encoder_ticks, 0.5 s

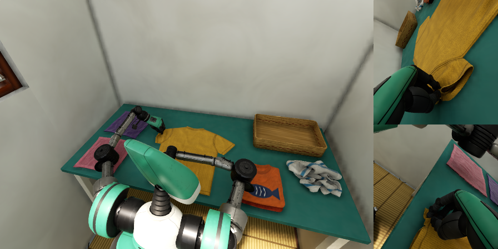R joints 120 15 -82 113 94 -61 8, 376 156 815, -1 -2 -100, -2 100 -2, 0, tips 17 49 120, 29 54 124, 4 55 124, -13 54 122, -28 56 109. L joints 112 43 -72 51 116 -81 -86, 727 283 819, 29 -5 -96, -4 100 -7, 0, tips 18 -52 120, 23 -61 127, 3 -51 123, -12 -49 122, -28 -50 109. Torso joints 56. Base. Camera -135 -209 1651, 74 25 -62, 30 -95 -4
3412,2221,1115,3332,3120,1353,2143,0,17,49,120,29,54,124,4,55,124,-13,54,122,-28,56,109,3327,2541,1234,2624,3370,1127,1069,0,18,-52,120,23,-61,127,3,-51,123,-12,-49,122,-28,-50,109,56,0,0,2048

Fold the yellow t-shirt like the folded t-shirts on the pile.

3411,2244,1132,3351,3125,1356,2140,0,20,77,102,19,36,115,4,46,120,-13,52,122,-28,54,109,3381,2507,1234,2633,3332,1100,1133,0,17,-58,117,20,-43,121,4,-49,123,-12,-49,122,-27,-50,109,56,0,0,2048
